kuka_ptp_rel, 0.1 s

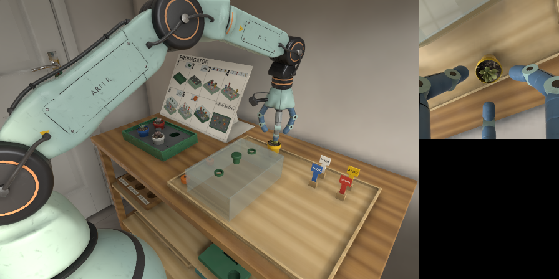R joints 98 55 58 11 70 -46, -117 -654 103, 0 1 -100, 55 -84 0, 58, tips 0 -37 146, 32 18 147, -32 18 146. Torso joints 208. Base. Camera -474 -19 474, 63 -60 -49, -70 -72 -3

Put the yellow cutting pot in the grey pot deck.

PTP_REL {A1 -0.10, A2 0.42, A3 0.21, A4 0.05, A5 -0.62, A6 -0.03}
GRIP(57.4)
